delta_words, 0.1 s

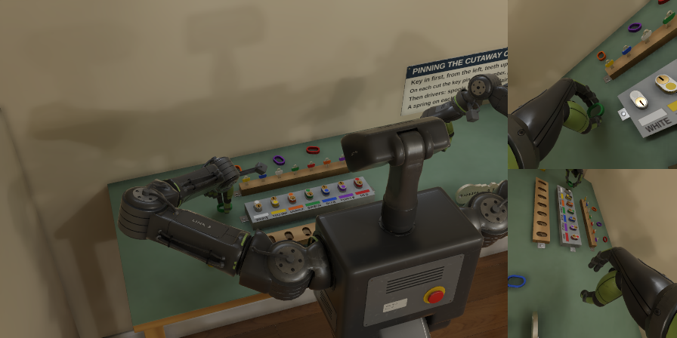R 450 1044 1382, 0 100 0, -95 0 32, 50, tips 15 14 124, 24 79 125, 6 79 125, -10 40 66, -22 39 59. L -123 1150 1281, 1 100 0, 28 -1 -96, 24, tips 15 -26 124, 24 -65 126, 7 -66 125, -10 -41 57, -22 -42 52. Base. Camera 1998, -2 63 78, 100 4 0

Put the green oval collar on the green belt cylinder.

R right 0 tipaway 0 open 1t500500500i500500500r500500499l500500500 L right 31 up 18 away 5 cw 12 close 14t501485496i499508498m500508497r499500499l500500499
